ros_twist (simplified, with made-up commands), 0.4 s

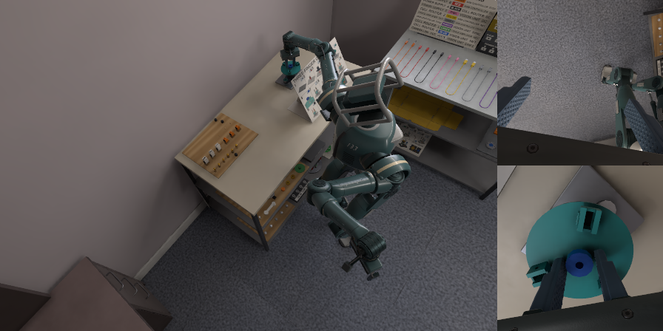R 28 -804 111, 0 0 -100, 99 -12 0, 34. L 314 475 379, 0 0 -100, 0 -100 0, 110. Base. Camera 610 650 1548, -5 -52 -85, -93 34 -15

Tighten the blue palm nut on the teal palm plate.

right_twist: {linear: {x: 0.000, y: 0.000, z: 0.000}, angular: {x: 0.00, y: 0.00, z: -0.19}}
right_gripper: {position: 0.034}
left_twist: {linear: {x: 0.000, y: 0.000, z: 0.000}, angular: {x: 0.00, y: 0.00, z: 0.00}}
left_gripper: {position: 0.110}
cmd_vel: {linear: {x: 0.000, y: 0.000}, angular: {z: 0.000}}
